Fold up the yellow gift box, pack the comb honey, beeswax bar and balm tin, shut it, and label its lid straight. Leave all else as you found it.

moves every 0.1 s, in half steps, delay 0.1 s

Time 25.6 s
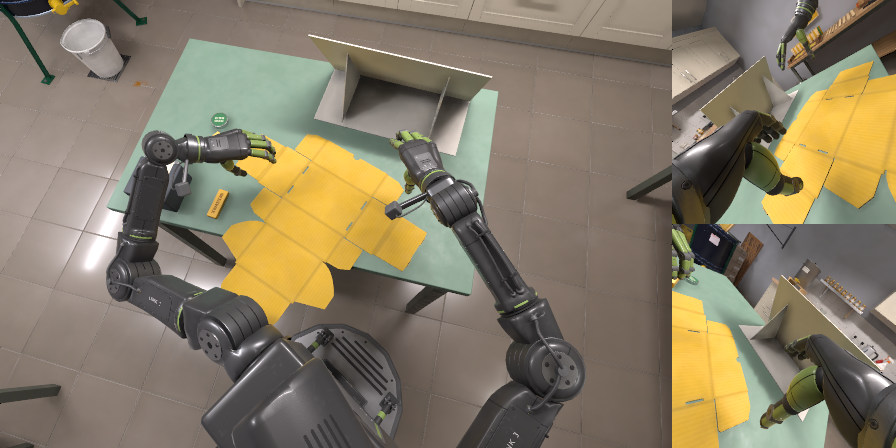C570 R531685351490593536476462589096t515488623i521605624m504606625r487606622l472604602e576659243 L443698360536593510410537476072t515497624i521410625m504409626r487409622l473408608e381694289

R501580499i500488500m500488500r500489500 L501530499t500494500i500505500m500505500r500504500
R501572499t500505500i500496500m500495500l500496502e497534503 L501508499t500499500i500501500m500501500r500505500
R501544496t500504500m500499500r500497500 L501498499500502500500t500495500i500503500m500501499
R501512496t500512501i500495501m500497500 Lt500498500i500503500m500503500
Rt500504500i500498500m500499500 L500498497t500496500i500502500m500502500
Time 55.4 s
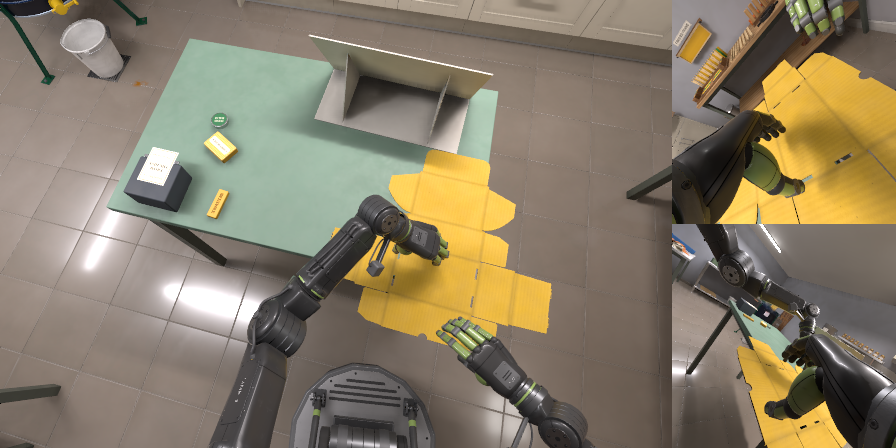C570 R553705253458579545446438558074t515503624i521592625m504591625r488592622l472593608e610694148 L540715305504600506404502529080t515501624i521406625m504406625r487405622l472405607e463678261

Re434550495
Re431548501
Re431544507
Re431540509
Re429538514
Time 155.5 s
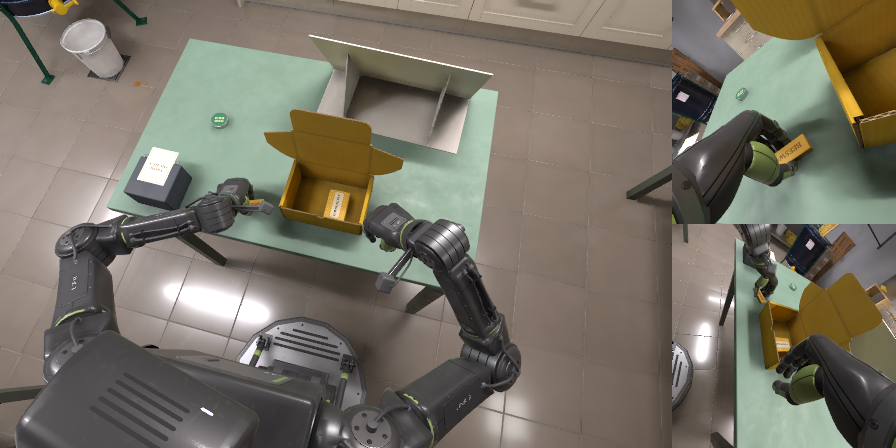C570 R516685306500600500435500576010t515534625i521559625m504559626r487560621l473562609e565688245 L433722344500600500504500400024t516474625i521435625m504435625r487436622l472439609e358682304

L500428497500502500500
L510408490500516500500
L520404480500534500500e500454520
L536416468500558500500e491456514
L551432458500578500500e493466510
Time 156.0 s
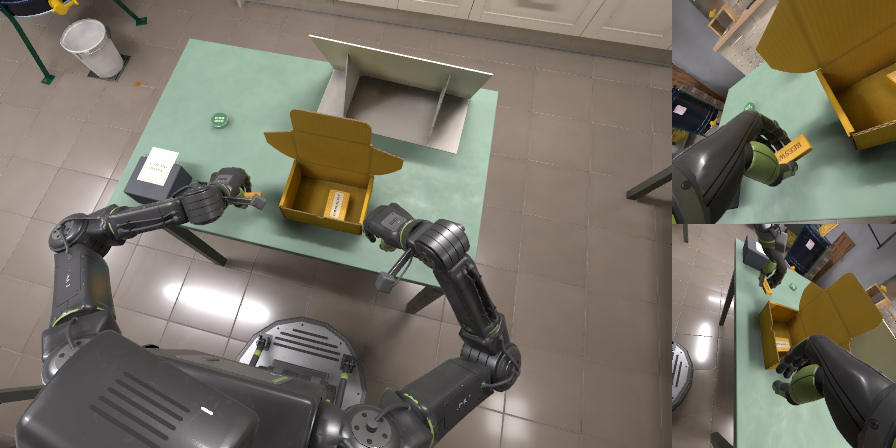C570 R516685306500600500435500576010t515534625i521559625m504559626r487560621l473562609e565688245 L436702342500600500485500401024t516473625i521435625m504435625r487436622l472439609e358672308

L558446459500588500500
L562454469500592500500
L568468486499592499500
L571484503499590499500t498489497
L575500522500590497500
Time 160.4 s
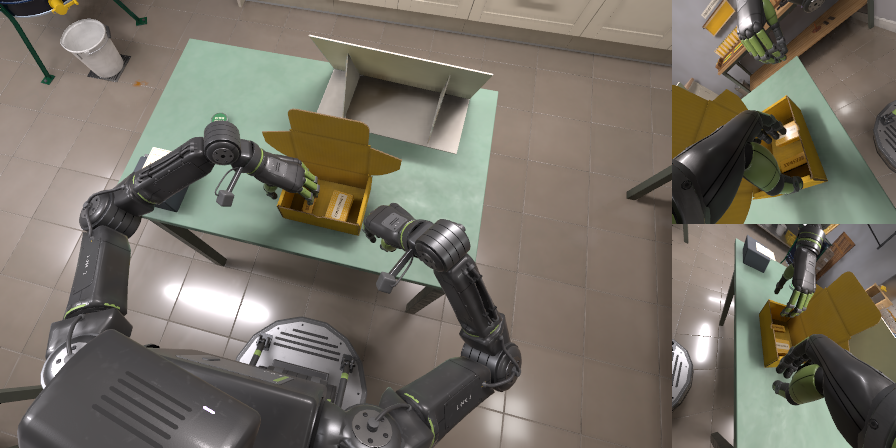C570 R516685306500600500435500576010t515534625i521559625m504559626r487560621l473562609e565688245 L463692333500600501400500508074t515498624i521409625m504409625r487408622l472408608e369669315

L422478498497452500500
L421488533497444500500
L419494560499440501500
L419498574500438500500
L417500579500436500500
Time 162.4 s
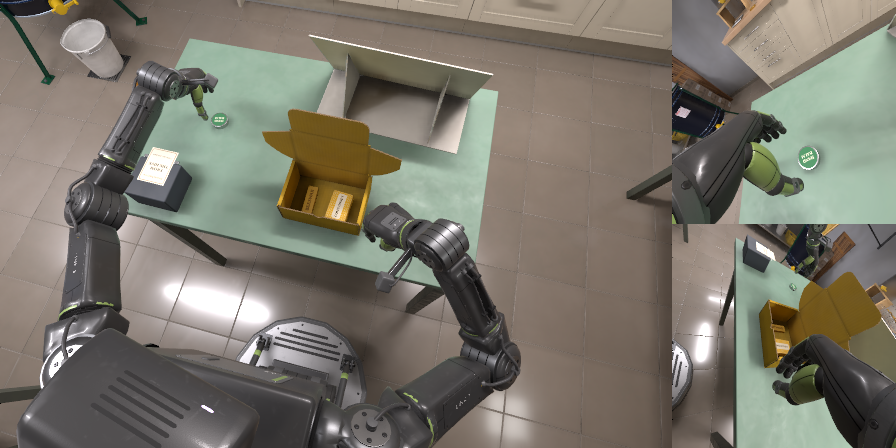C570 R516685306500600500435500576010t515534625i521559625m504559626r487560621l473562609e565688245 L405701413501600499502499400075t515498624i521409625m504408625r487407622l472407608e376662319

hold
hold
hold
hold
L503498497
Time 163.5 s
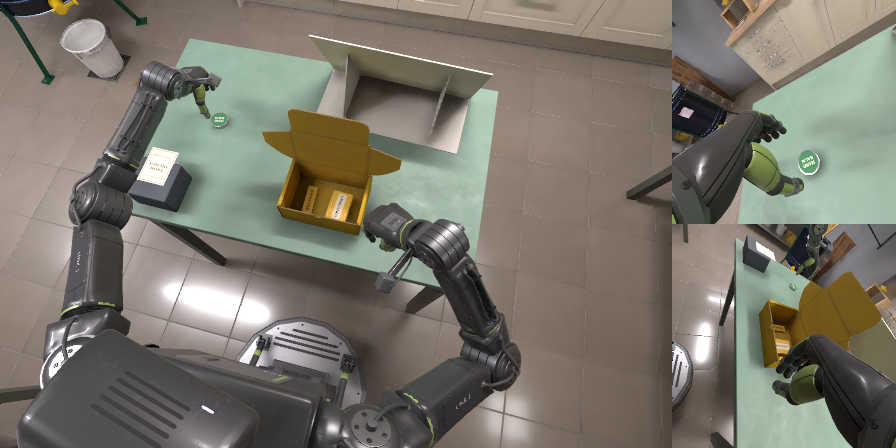C570 R516685306500600500435500576010t515534625i521559625m504559626r487560621l473562609e565688245 L406701413500600500501500400075t515498624i521409625m504408625r487407622l472407608e376662319

L497566497t500496500i500504500m500504500r500503500l500503501
L497574497t500495500i500502500m500502500r500503500
L499566499500500500500t500500501i500502500m500503500
L500552497t500501500e510514499
L501538496t500501500i500501500
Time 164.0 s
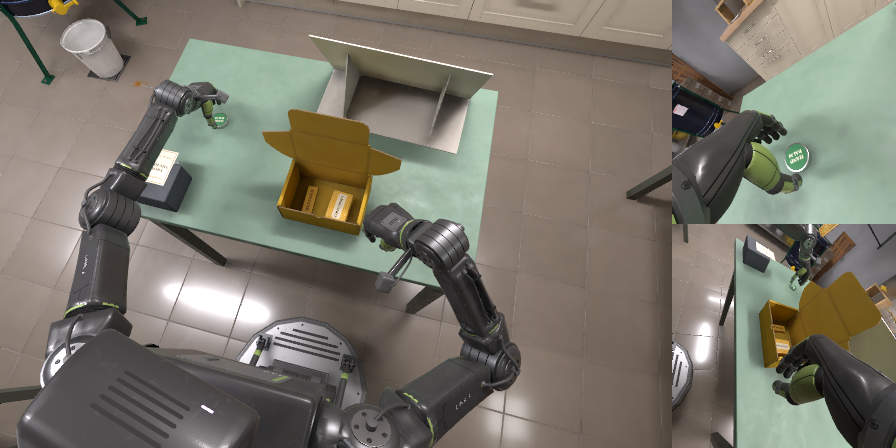C570 R515685306500600500435500576010t515534625i521559625m504559626r487560621l473562609e565688245 L406719413500600500501500400066t515493625i521412625m504412625r487411622l472410609e378670317

L500518497
L500504497
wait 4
L497496497
hold
hold
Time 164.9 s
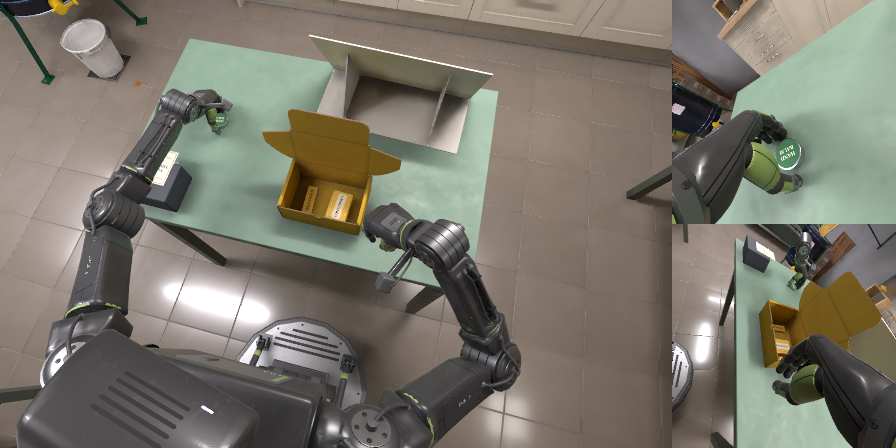C570 R516685306500600500435500576010t515534625i521559625m504559626r487560621l473562609e565688245 L406722413500600500501500400066t515494624i521413625m504413625r487412622l472410609e378670317

hold
Lt500495500i500505500m500505500r500504500l500506500
hold
Lt500495500i500505500m500505500r500504500l500505500
Lt500496500i500505500m500505500r500505500l500505500
Lt500496500i500505500m500505500l500506500
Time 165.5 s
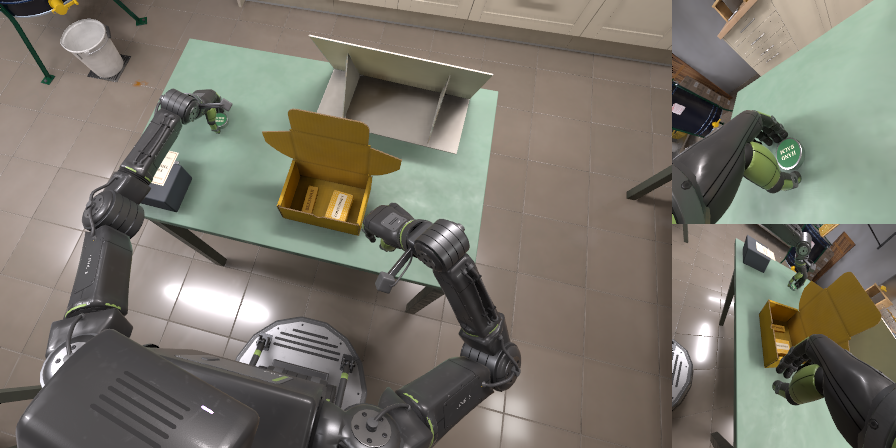C570 R516685306500600500435500576010t515534625i521559625m504559626r487560621l473562609e565688245 L406722413500600500501500400054t515488624i521419625m504419625r487417622l473417609e378670317

Lt500496500i500505500m500505500r500505500
Lt500496500i500505500m500505500r500505500l500505500
Lt500496500i500505500m500505500r500505500l500506500
Lt500501500i499500500m500505500r500506500
Li500499500m500505500r500506500l500505500
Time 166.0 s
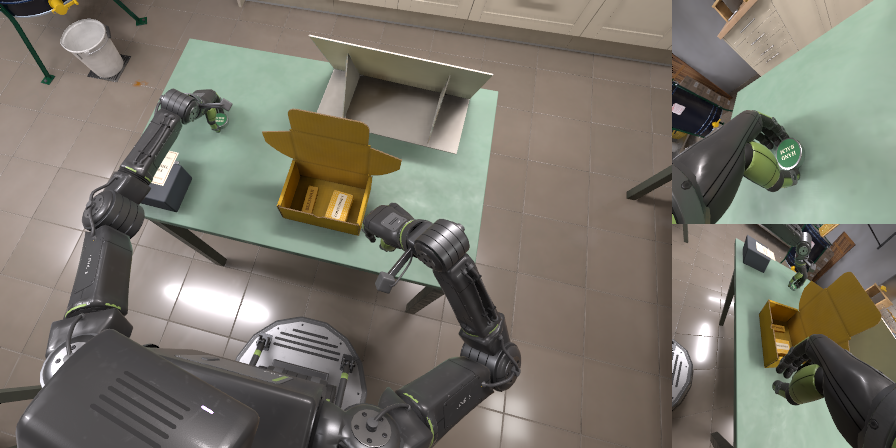C570 R516685306500600500435500576010t515534625i521559625m504559626r487560621l473562609e565688245 L406722413500600500501500400045t515485625i521424626m504427625r487424622l473427609e378670317

Lm500505500r500506499l500505500
Lt500495500i500503500m501500500r500505499l500502500
Lt500490499i500505499
Lt501487498i500506499m500500499r500501500
Lt501490499m500502499
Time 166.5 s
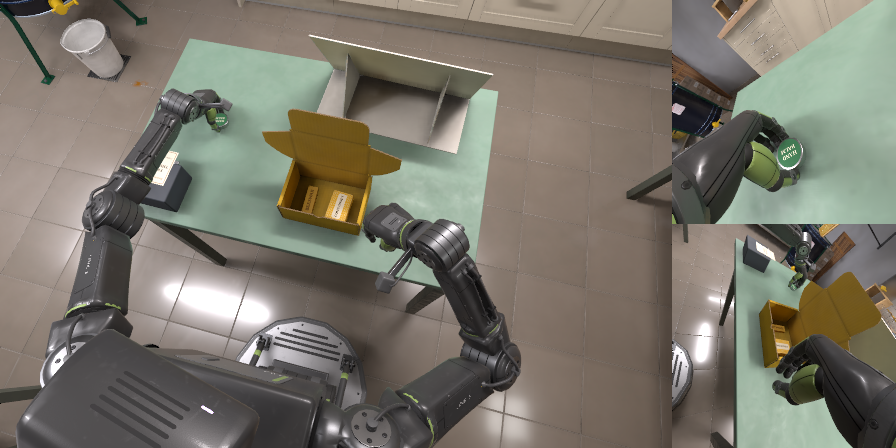C570 R516685306500600500435500576010t515534625i521559625m504559626r487560621l473562609e565688245 L406722413500600500501500400043t515483624i521424625m504427625r487431621l473430609e378670317

Lt501490499i500508499m500505499r500501500l500501500
hold
hold
Lm500503499
L499478499
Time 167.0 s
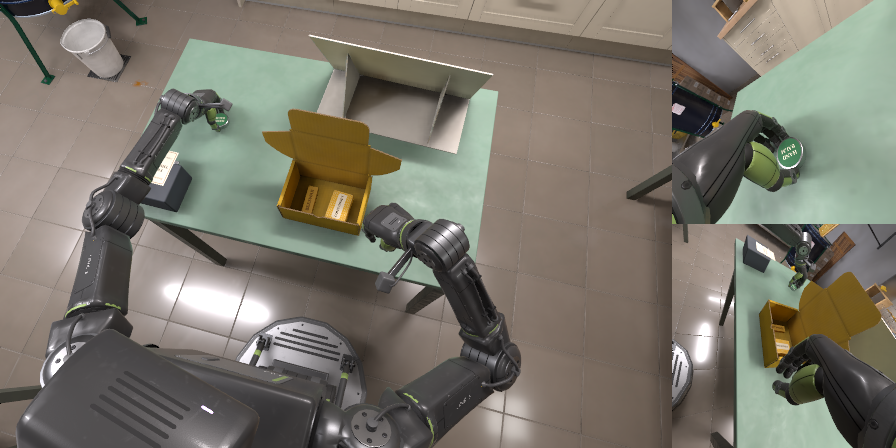C570 R516685306500600500435500576010t515534625i521559625m504559626r487560621l473562609e565688245 L406722413500600500501500400042t515484624i522425625m504429625r487432621l473431609e378670317

L499448499
L500420489500502500500
L502408470500504500500
L503418443500510500500
L509440412500516500500
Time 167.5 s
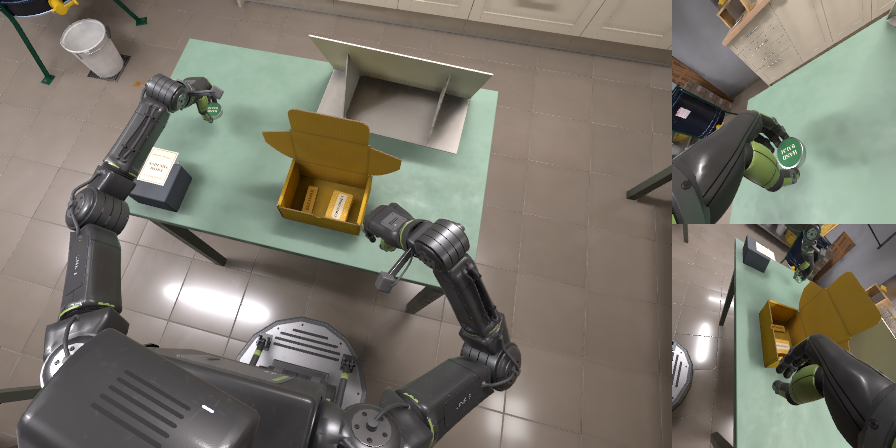C570 R516685306500600500435500576010t515534625i521559625m504559626r487560621l473562609e565688245 L406703407500600501497501400042t515484624i522425625m504429625r487432621l473431609e368665315

L512458393499520499500e417500461
L515462387499522499500e424494460
L522466386497524500500
L532468390497524500500
L546472396497530500500
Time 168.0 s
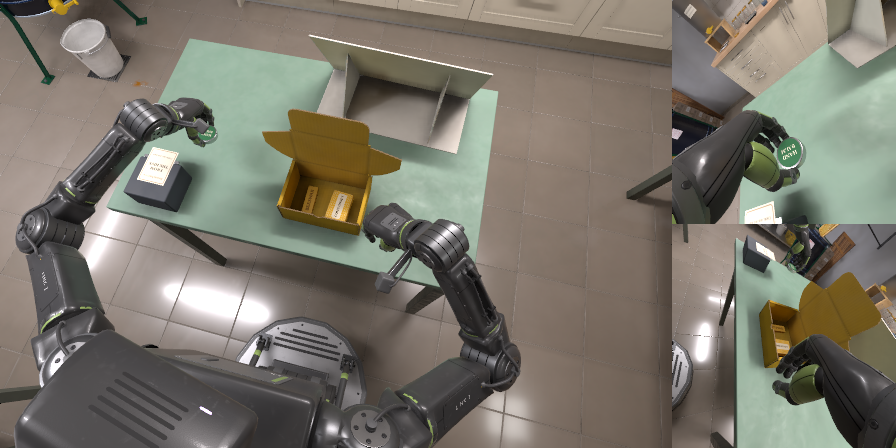C570 R515685306500600500435500576010t515534625i521559625m504559626r487560621l473562609e565688245 L412693377500600501477501403042t515484624i522425625m504429625r487432621l473431609e349665305

L557476401497546500500
L569480407497556500500
L580484413499560499500
L590486414499560499500
L593486417500560500500e532500524
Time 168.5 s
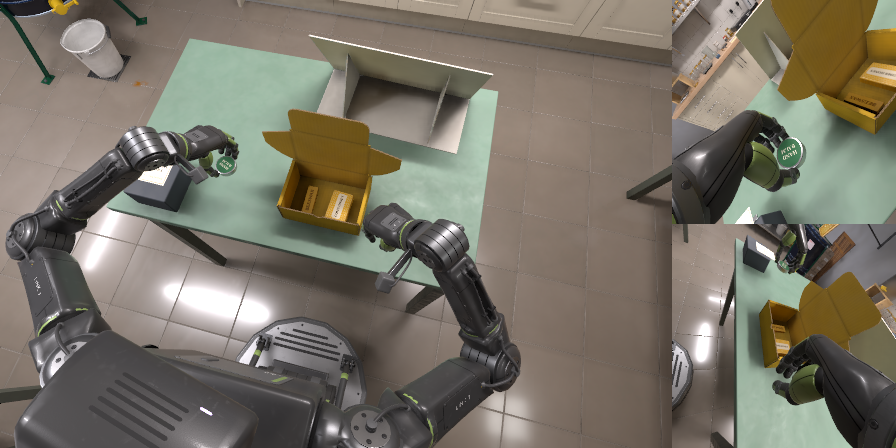C570 R515685306500600500435500576010t515534625i521559625m504559626r487560621l473562609e565688245 L431688352500600500433500426042t515484624i522425625m504429625r487432621l473431609e349665305

L594486419500560500500
L594486419499558499500
L593488420499558499500
L593488423500558500500
L591492439500556500500
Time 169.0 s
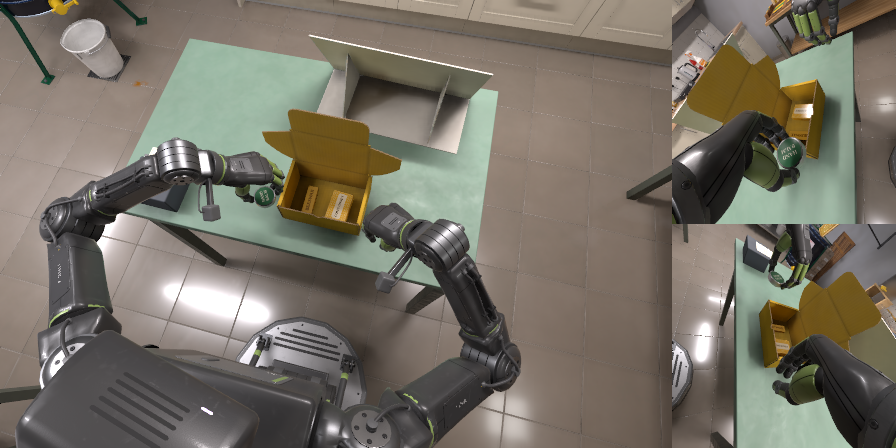C570 R516685306500600500435500576010t515534625i521559625m504559626r487560621l473562609e565688245 L457685331500600501404500473042t515484624i522425625m504429625r487432621l473431609e365666314

L588500461499554499500t502489498i499507499
L585512492499548499500
L583524528500538500500
L582532554500532500500
L579538569501532499500
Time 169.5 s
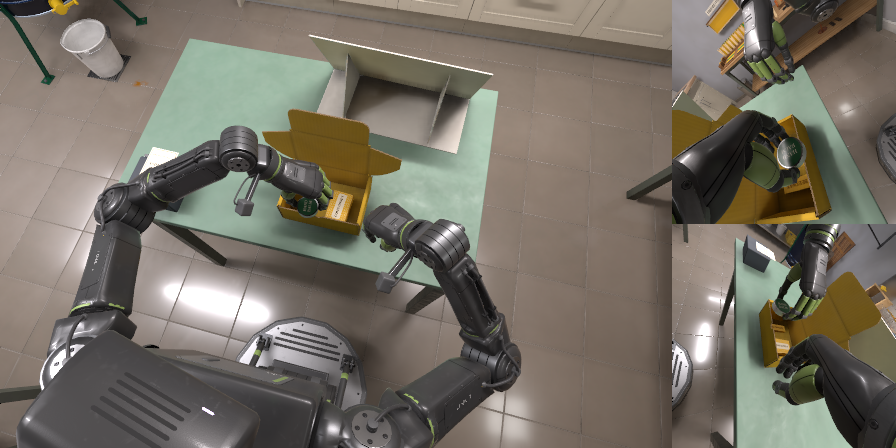C570 R516685306500600500435500576010t515534625i521559625m504559626r487560621l473562609e565688245 L482690332499600499401499516042t516483624i521424625m504429625r487432621l473431609e391667320

L562532560501526499500
L529516530
L504502507
hold
hold
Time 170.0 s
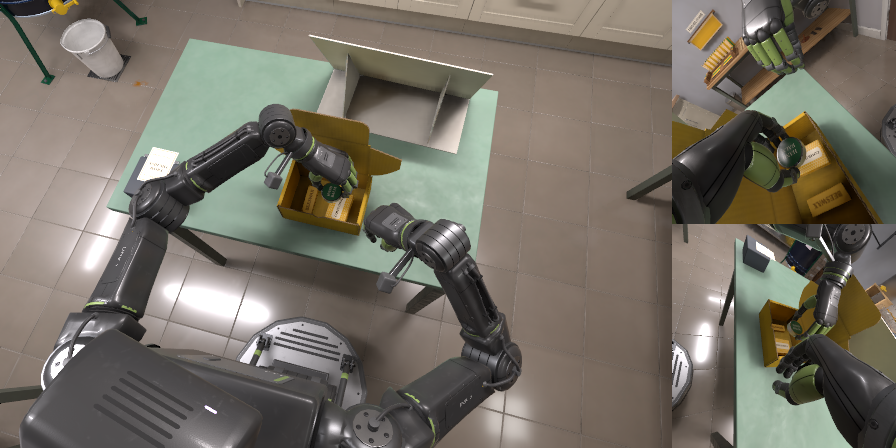C570 R516685306500600500435500576010t515534625i521559625m504559626r487560621l473562609e565688245 L490694340500600500404500527042t516483624i521424625m504429625r487432621l473431609e403667320

L497498500
Lt500490499
L499498501
hold
hold
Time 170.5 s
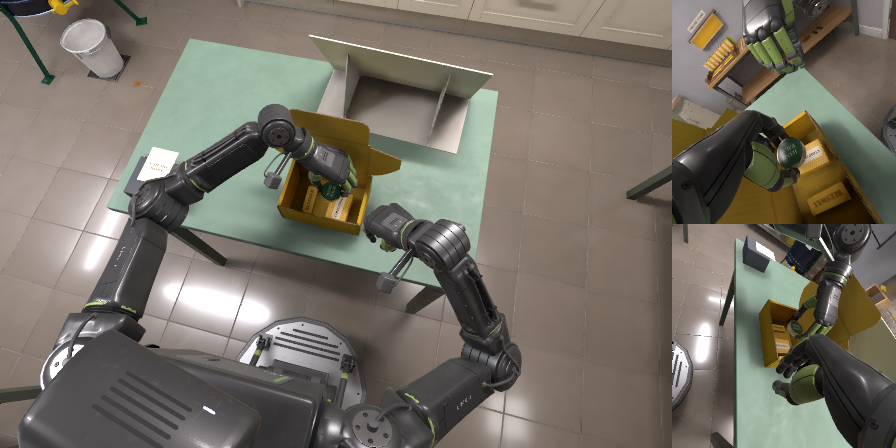C570 R516685306500600500435500576010t515534625i521559625m504559626r487560621l473562609e565688245 L490694341500600500404500527042t515483624i521424625m504429625r487432621l473431609e403667320

L497538500
L497576500
L497582500e494538489
L499568499e496528490
L497550497
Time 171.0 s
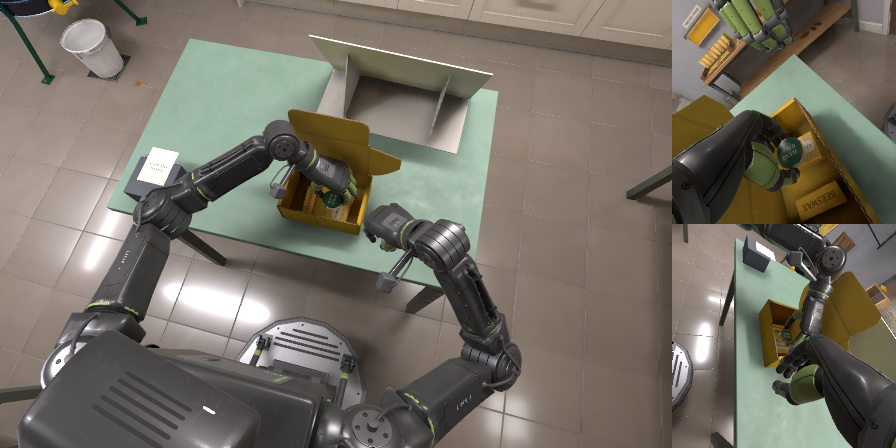C570 R516685306500600500435500576010t515534625i521559625m504559626r487560621l473562609e565688245 L491711341500600500404500527042t515483624i521424625m504429625r487432621l473431609e402674318

L497534497t500492499i500505499
L499516499t500497500i500502500m500501500
Lt500501500i500499500m500499500r500499500l500499500
Lt500503500i500497500m500497500r500496500l500496500
Lt500505500i500495500m500495500r500494500l500494500
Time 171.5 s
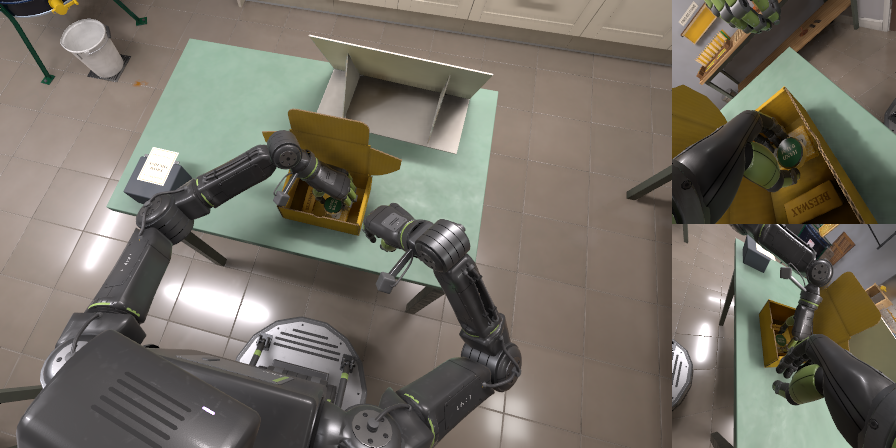C570 R516685306500600500435500576010t515534625i521559625m504559626r487560621l473562609e565688245 L491716341500600500404500527045t515485624i521423625m504428625r487431621l473429609e402677317

Lt500510500i500490500m500487500r500484500l500485500
Lt500506500i500493500r500487500
Lt500503500r500490500l500492500
Lr500496500l500498500
Lt500499500l500498500
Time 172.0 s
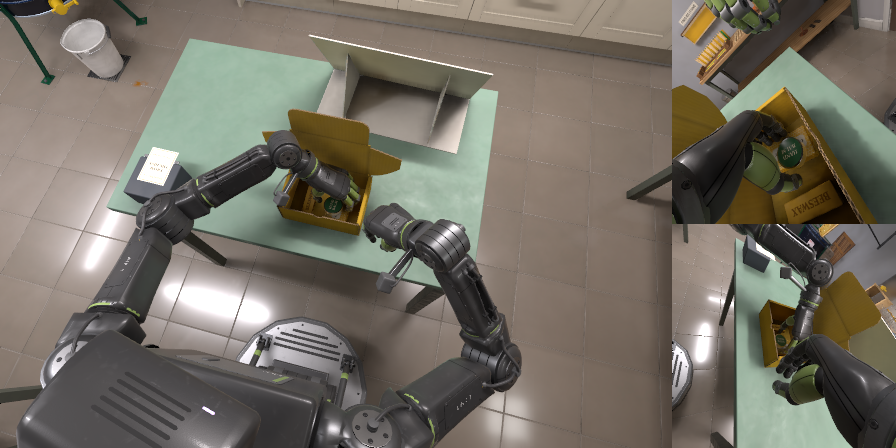C570 R516685306500600500435500576010t515534625i521559625m504559626r487560621l473562609e565688245 L491716341500600500404500527062t515492624i521414625m504415625r487414621l473413609e402677317

Ll500498500
Ll500498500
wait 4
L497498497
hold
hold
hold
R486456528504504501500t500489500i500512500m500512500r500509500l500509500e503466537 L496464499
R475416558507508501500t500477500i500521501m500519500r500523500l499521500e497436576 L494430497499500499500t500498500i500501500r500501500l500501500
R471400568510508501500t500477500i500520501m500523500r500522500l500519501e479436590 L483416489492492497500t500499500m500501500
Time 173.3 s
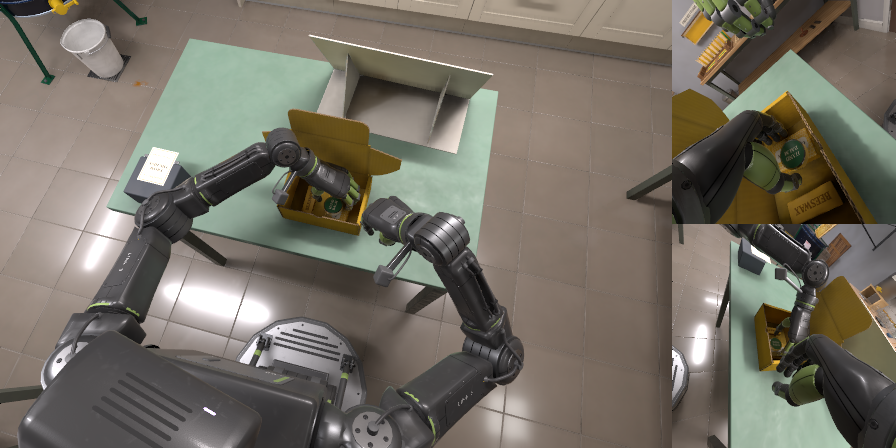C570 R514679310499600502436498577021t515529625i521565625m504565626r487564621l473566610e565685248 L490711341500600500404500527062t515492624i521414625m504415625r487414621l473412609e401676317

R468402568510508501500i500515500m500514500l501513500e477432579 L466422474480480497500
R467408569510510501500i500507499m500508499r500506500l501507499e478426566 L442444459466464494500
R468416573513510502500l500505499e473430561 L425468453453450493500
R465428582514510503500m500501500e460448559 L421478471445444490500
R462442590514512503500 L424478497442440490500
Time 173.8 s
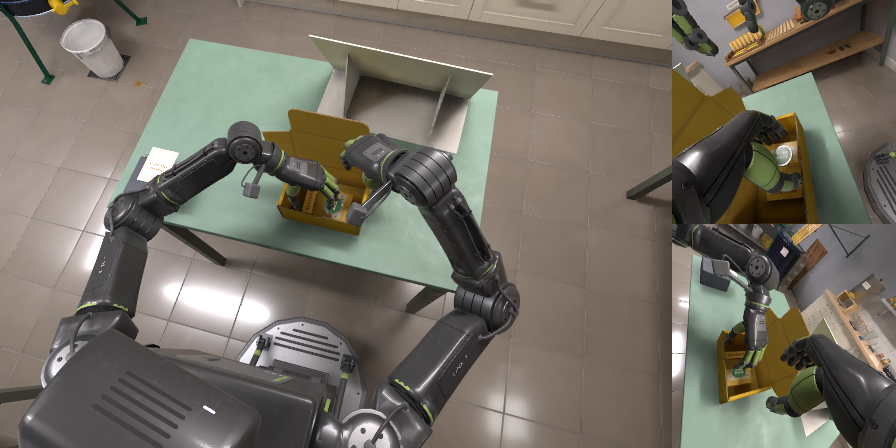C570 R505652333498599512444489582060t515509625i521584625m504584625r487584622l473587609e556662273 L475695331513594468401509488060t515491624i521415625m504416625r487415621l473413609e380676316

R460454599517514503500 L429478514441440491500
R461466597517514503500 L432480519441440491500
R477480559 L431480521442440490500
L429480516442440490500e414500453
R503498497503502500500 L431480515442440490500e416492448
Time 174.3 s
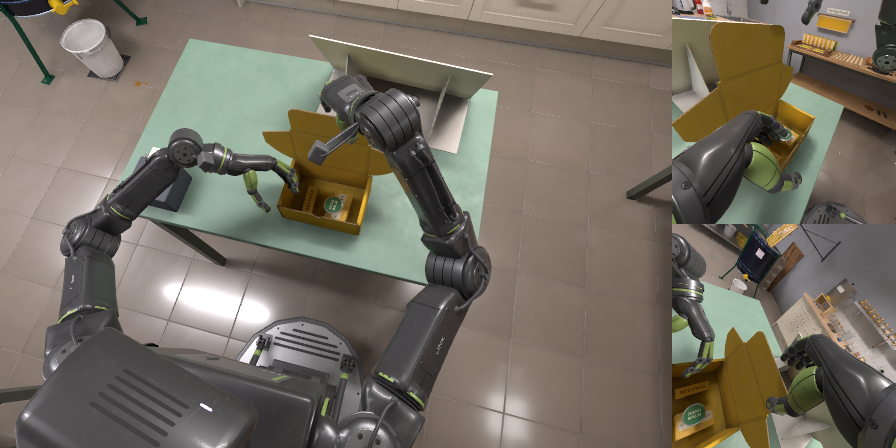C570 R497645353498598521452480585060t515509625i521584625m504584625r487584622l473587609e546655282 L457688335550563440426495433060t515491624i521415625m504416625r487415621l473413609e356680304

L432480514442440490500e421484446
R501500499 L432480514441440491500
L433482515441440491500
L439482526444442491500
L446480545446442491500
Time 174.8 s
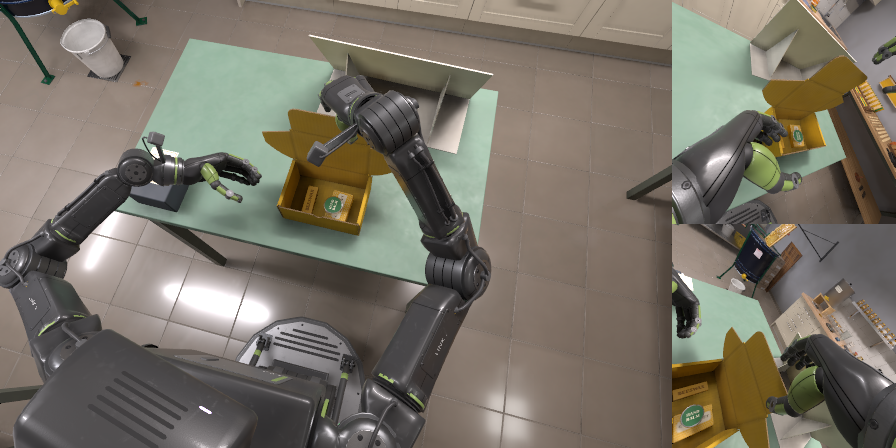C570 R497645353498597522452480586060t515509625i521584625m504584625r487584622l473587609e546656282 L439682341586526456470456416060t515491624i521415625m504416625r487415621l473413609e336672288

L456478569446444491500
L465480582451450493500
L483488554470470496500
L497494517490490499500
hold
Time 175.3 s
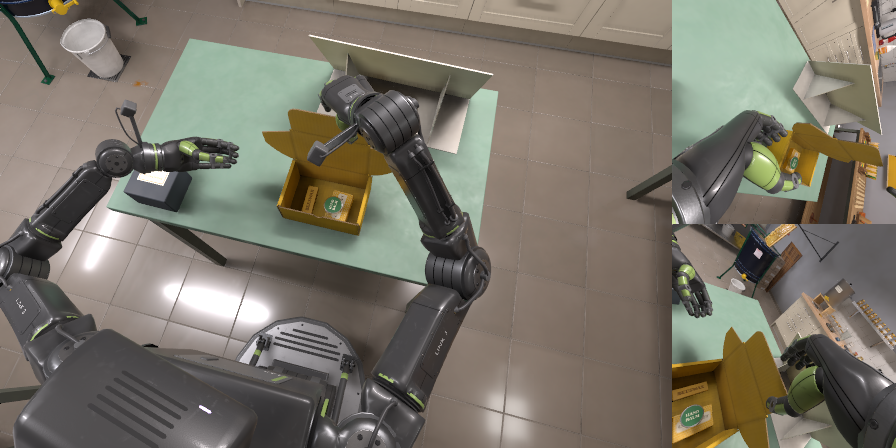C570 R497645353498598522452480586060t515509625i521584625m504584625r487584622l473587609e546656282 L432678357598510482494430429060t515491624i521415625m504416625r487415621l473413609e335669288

hold
L501498496
hold
R503498497 L503500497
L506498497
hold
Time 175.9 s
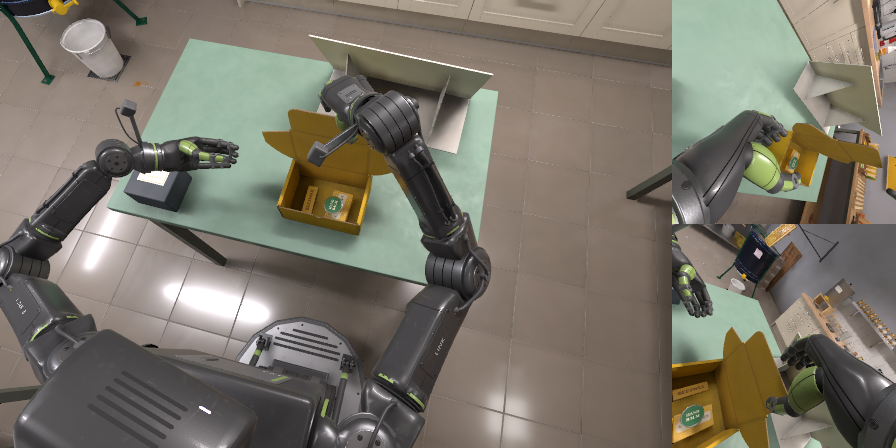C570 R497645353498597522452480586060t515509625i521584625m504584625r487584622l473587609e546656282 L432678357598510482494430429060t515491624i521415625m504416625r487415621l473413609e335669289

hold
hold
R501514496
R501530493
R502530487
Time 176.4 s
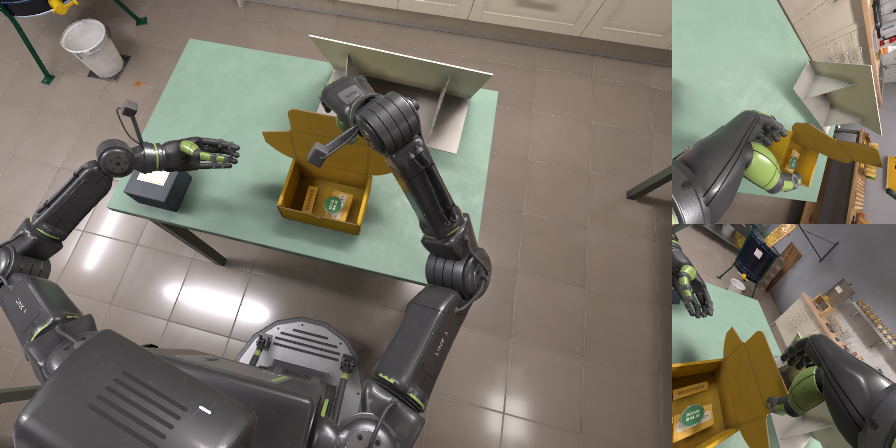C570 R497647353498597522452480586060t515509625i521584625m504584625r487584622l473587609e547658281 L432678357598510482494430429060t515491624i521415625m504416625r487415621l473413609e335669289

R500520480
R495512472 L501498496
R492510463
R490508456
R489508452
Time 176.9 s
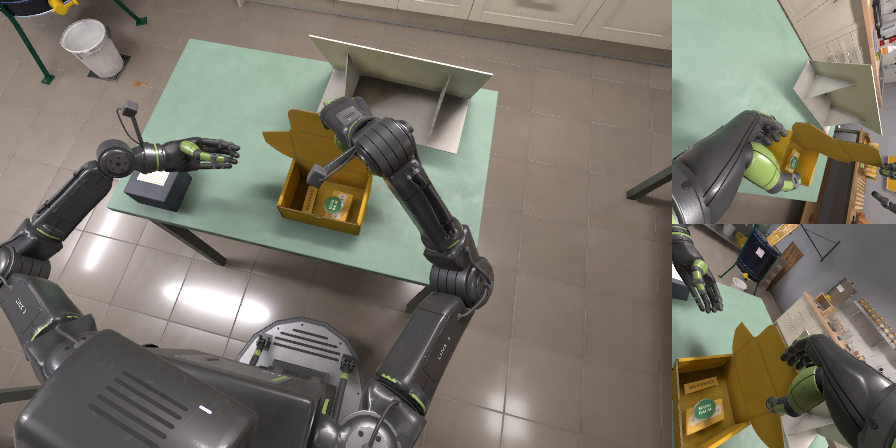C570 R496653346498597523452479586060t515509625i521584625m504584625r487584622l473587609e550663278 L432678356598510482494430429060t515491624i521415625m504416625r487415621l473413609e335669289

R489512452
R489520455
R490526459
R492530463
R492536469
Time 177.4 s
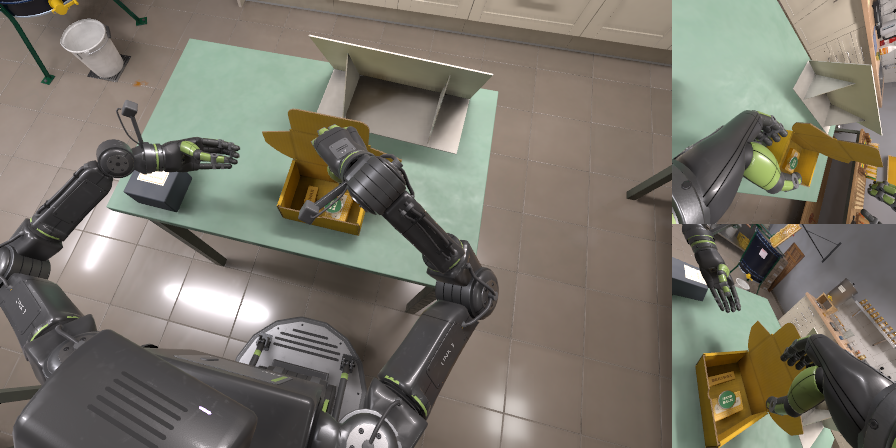C570 R492658334498597523453479586060t515509625i521584625m504584625r487584622l473587609e553669274 L432678356598510482494430429060t515491624i521415625m504416625r487415621l473413609e335669289

R495542474
R496544479
R497544483
R499546487
R500546492
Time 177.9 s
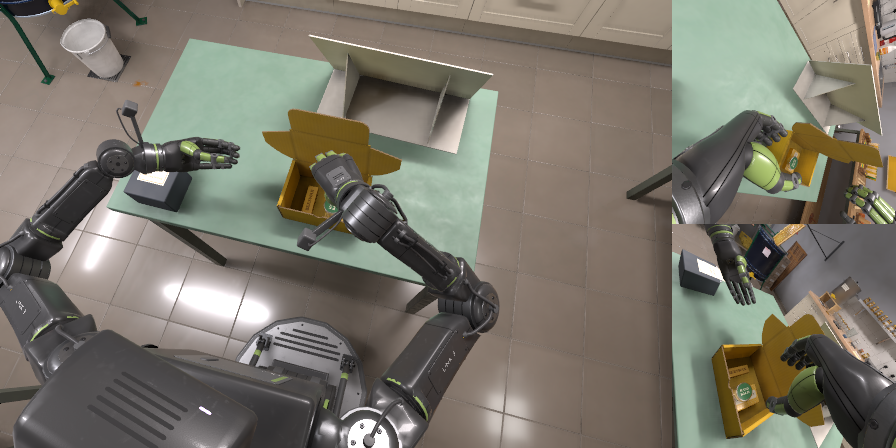C570 R491670329498597522453479586060t515509625i521584625m504584625r487584622l473587609e555677268 L432678356598510482494430429060t515491624i521415625m504416625r487415621l473413609e335669289

R501546496
R501544499
R503526500
R501506499
hold
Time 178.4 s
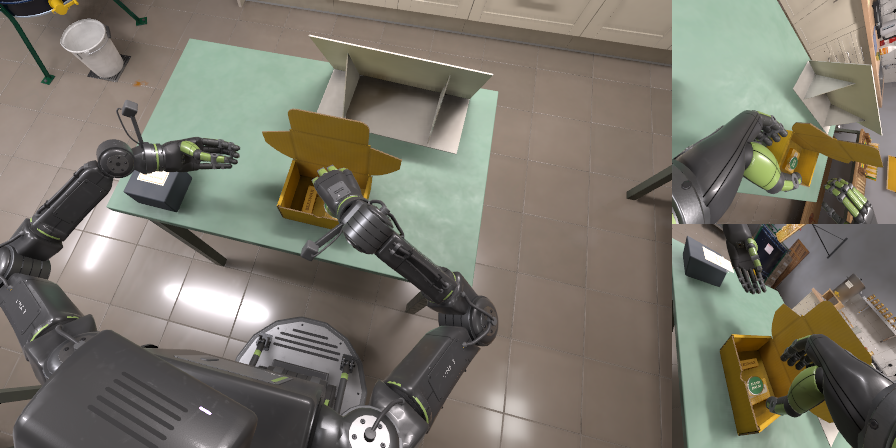C570 R491681328498597522453480586060t515509625i521584625m504584625r487584622l473587609e556683264 L432678356598510482494430429060t515491624i521415625m504416625r487415621l473413609e335669289

hold
R504450504
R506402511
R506384517
R505390523
R511400537
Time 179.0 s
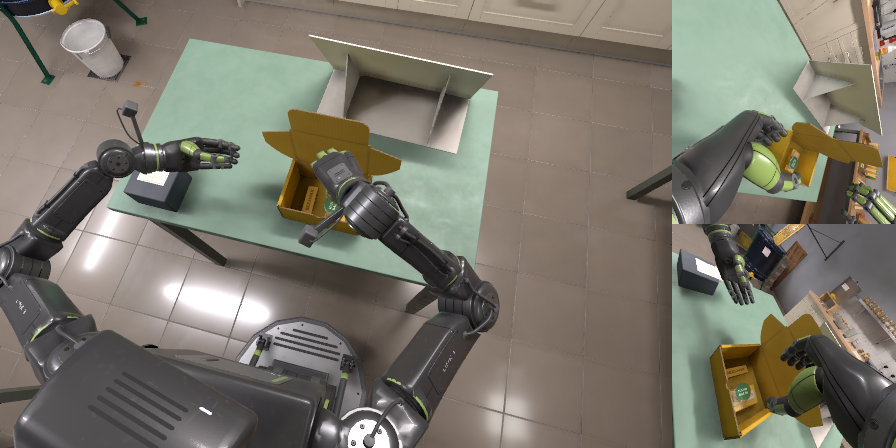C570 R492661332498597522452480586060t515509625i521584625m504584625r487584622l473587609e553668274 L432678356598510482494430429060t515491624i521415625m504416625r487415621l473413609e335669289

R517416551
R522446562
R523474567
R521498561
R515510547
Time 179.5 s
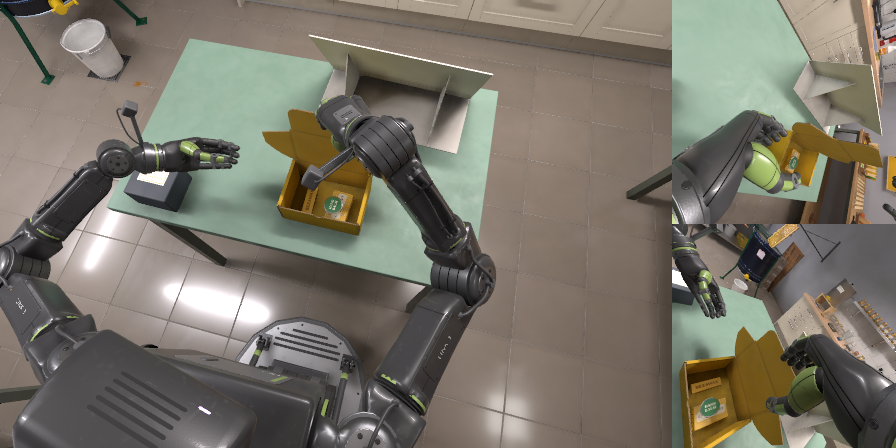C570 R496646348498598522452480586060t515509625i521584625m504584625r487584622l473587609e547657281 L432678357598510482494430429060t515491624i521415625m504416625r487415621l473413609e335669289

R510520524
R503524506
R501516499
R503504497
hold
